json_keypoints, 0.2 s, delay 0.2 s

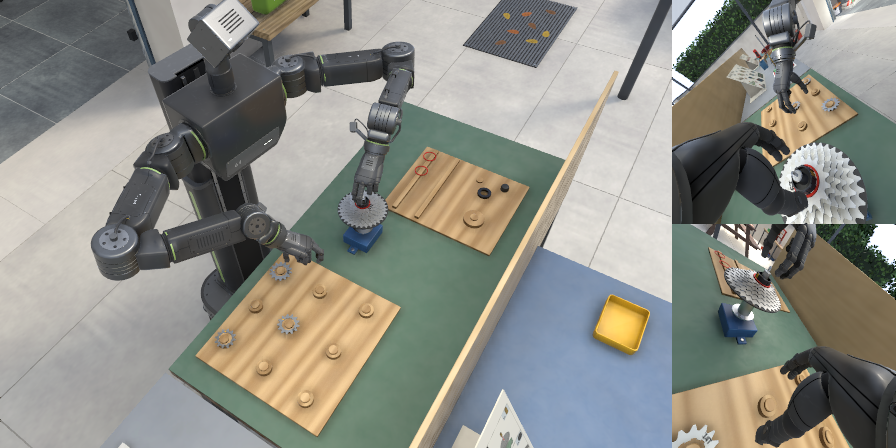R 427 -125 123, 2 2 -100, 72 69 2, 67, tips 13 0 105, 20 78 106, 5 80 106, -8 34 54, -18 33 49. L 440 97 196, -2 -1 -100, -33 94 0, 49, tips 13 -8 104, 20 -69 105, 5 -70 106, -9 -34 52, -18 -33 47. Base. Camera 1067 -626 1259, -45 44 -78, 74 67 -4
{"right": {"points": [424.8, -127.1, 243.4, 395.2, -155.2, 122.5, 458.1, -95.5, 124.4], "thumb": [13.0, 0.0, 104.9], "index": [19.9, 78.3, 105.7], "middle": [5.3, 80.3, 105.5], "ring": [-8.3, 33.6, 54.1], "little": [-17.8, 32.8, 49.0]}, "left": {"points": [442.3, 98.8, 315.9, 428.1, 129.7, 195.8, 451.0, 65.0, 196.1], "thumb": [13.0, -8.4, 104.4], "index": [20.0, -69.4, 105.5], "middle": [5.0, -69.8, 105.7], "ring": [-8.7, -34.1, 52.2], "little": [-18.3, -33.3, 47.0]}, "base": [0.0, 0.0, 0.000]}

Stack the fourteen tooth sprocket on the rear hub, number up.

{"right": {"points": [362.1, -151.6, 176.2, 339.8, -185.4, 55.1, 387.0, -112.2, 57.3], "thumb": [13.0, 0.0, 104.5], "index": [19.9, 79.1, 105.6], "middle": [5.3, 78.5, 105.5], "ring": [-8.3, 33.8, 55.1], "little": [-17.6, 33.0, 50.1]}, "left": {"points": [446.6, 176.4, 335.0, 428.4, 206.4, 215.1, 461.5, 145.0, 215.0], "thumb": [13.1, -8.3, 104.4], "index": [20.0, -69.9, 105.5], "middle": [5.0, -70.5, 105.7], "ring": [-8.7, -33.9, 54.6], "little": [-18.1, -32.4, 49.2]}}
